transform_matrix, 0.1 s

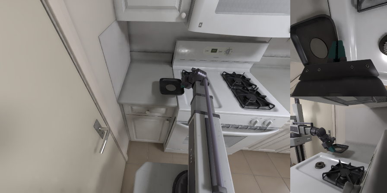R 698 -75 989, 44 24 -86, 0 -96 -27, 3. Camera 35 175 1558, 68 5 -73, 7 -100 0
matrix: 0.896 -0.005 0.443 0.698 -0.122 -0.964 0.237 -0.075 0.426 -0.267 -0.864 0.989; gripper: 0.003

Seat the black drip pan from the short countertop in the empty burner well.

matrix: 0.896 -0.009 0.444 0.693 -0.126 -0.964 0.235 -0.131 0.426 -0.267 -0.865 0.989; gripper: 0.000
